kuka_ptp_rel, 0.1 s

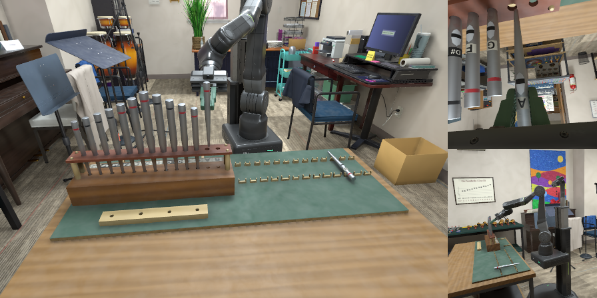R joints 37 11 91 44 28 -52, 510 -306 296, 84 -22 -50, 25 97 0, 16. Torso joints 359. Base. Camera 1214 -416 541, -85 19 -48, 22 98 0

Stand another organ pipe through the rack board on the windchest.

PTP_REL {A1 1.00, A2 0.68, A3 -0.10, A4 3.09, A5 0.36, A6 -3.68}
GRIP(8.8)
